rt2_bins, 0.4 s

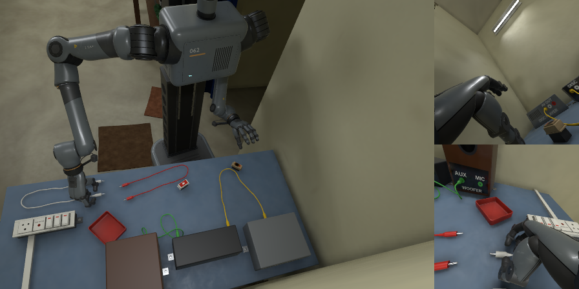R 304 -535 11, 7 36 -93, 85 -51 -13, 11, tips 17 27 107, 26 66 109, 6 44 75, -13 40 66. L 336 133 98, 94 0 -35, -35 0 -94, 96, tips 17 13 122, 29 -106 123, 6 -107 125, -18 -107 121. Base. Camera 791 -381 1049, -44 34 -83, 41 90 15

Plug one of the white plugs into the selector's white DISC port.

0 128 130 118 128 128 128 226 128 128 128 128 128 128 128 128 128 128 128 128 128 128 128 128 128 128 0 128 128 128 128 128 128 128 128 128 128 128 128 128 128 128
